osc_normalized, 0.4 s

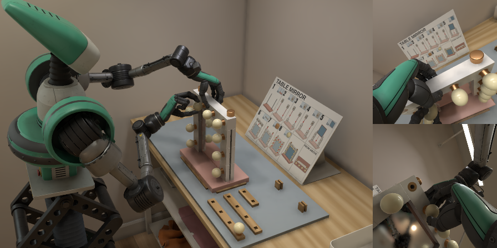R 512 42 285, 93 -34 -14, 24 27 93, 26, tips 14 25 125, 23 66 125, 6 67 125, -10 42 56, -22 42 51. L 561 -1 301, 0 -19 -98, -100 0 0, 30, tips 16 -29 123, 20 -73 126, 4 -74 127, -12 -75 122, -27 -74 109. Base. Camera -106 -1275 1026, 35 80 -49, 91 -41 -2

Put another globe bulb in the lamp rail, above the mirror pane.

[-0.005, -0.002, 0.000, 0.000, 0.000, 0.000, 0.32, -0.010, -0.092, 0.020, 0.004, 0.055, 0.009, 0.002, 0.054, 0.013, 0.000, 0.000, 0.000, 0.000, 0.000, 0.000, 0.000, 0.000, 0.000, 0.000, 0.000, 0.000, 0.68, 0.000, 0.000, 0.000, 0.000, 0.000, 0.000, 0.000, 0.000, 0.000, 0.000, 0.000, 0.000, 0.000, 0.000, 0.000, 0.000, 0.000, 0.000]
